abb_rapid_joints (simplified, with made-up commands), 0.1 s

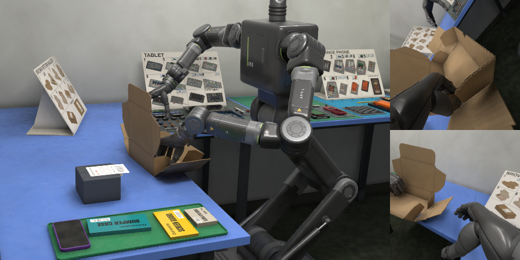R joints 18 85 -51 126 21 -14 82, 374 -256 101, 14 48 -87, 97 11 21, 85, tips 15 -3 124, 21 97 125, 4 96 125, -12 97 122, -27 97 106. L joints 32 38 -43 100 61 -56 -51, 466 131 18, 32 4 -95, -15 99 -2, 0, tips 15 -37 124, 21 -51 124, 4 -49 125, -12 -49 121, -28 -49 109. Torso joints 284. Base. Camera 1020 1662 623, -38 -88 -28, -92 38 4
T_ROB_R: MoveAbsJ [18.0,85.5,-50.6,126.1,20.6,-14.3,82.1], v10, fine, tool0;
T_ROB_R: g_MoveTo 84.6;
T_ROB_R: Set_thumb [15.1,-3.2,124.3];
T_ROB_R: Set_index [21.0,96.6,125.1];
T_ROB_R: Set_middle [3.9,96.3,125.3];
T_ROB_R: Set_ring [-12.5,96.9,121.9];
T_ROB_R: Set_little [-27.3,96.9,106.2];
T_ROB_L: MoveAbsJ [31.5,38.3,-43.4,100.5,61.4,-56.5,-50.7], v10, fine, tool0;
T_ROB_L: g_MoveTo 0.0;
T_ROB_L: Set_thumb [15.3,-37.4,124.0];
T_ROB_L: Set_index [21.1,-50.7,123.7];
T_ROB_L: Set_middle [4.5,-49.1,124.6];
T_ROB_L: Set_ring [-11.8,-48.7,120.8];
T_ROB_L: Set_little [-27.7,-48.8,109.2];
Set_torso [284.0];
Set_base [0.0,0.0,0.0];

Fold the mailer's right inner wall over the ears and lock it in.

T_ROB_R: MoveAbsJ [18.5,85.4,-50.8,126.1,21.5,-14.5,81.3], v20, fine, tool0;
T_ROB_R: g_MoveTo 84.9;
T_ROB_R: Set_thumb [15.2,-3.1,124.3];
T_ROB_R: Set_index [21.0,97.0,125.0];
T_ROB_R: Set_middle [4.0,96.5,125.3];
T_ROB_R: Set_ring [-12.4,97.1,121.9];
T_ROB_R: Set_little [-27.3,97.0,106.3];
T_ROB_L: MoveAbsJ [31.1,37.8,-44.1,98.6,61.4,-56.1,-51.8], v150, fine, tool0;
T_ROB_L: Set_thumb [17.3,-54.5,117.8];
T_ROB_L: Set_index [20.7,-45.0,121.7];
T_ROB_L: Set_middle [4.7,-45.0,122.6];
T_ROB_L: Set_ring [-11.8,-48.5,120.7];
T_ROB_L: Set_little [-27.5,-49.5,109.2];
Set_torso [283.1];
Set_base [0.0,-0.1,0.0];
